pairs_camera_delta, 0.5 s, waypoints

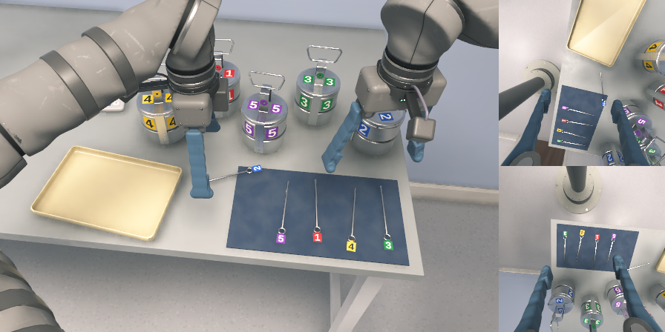R 190 -15 640, -1 62 79, -99 12 -10, 124. L -71 -15 675, 2 63 78, 3 -78 63, 124. Camera 1490, 1 -62 -79

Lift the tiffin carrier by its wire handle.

R: position x=+0 y=+0 z=+0 | L: position x=+3 y=-7 z=+0 rotation rx=+0.5 ry=-2.0 rz=+0.8
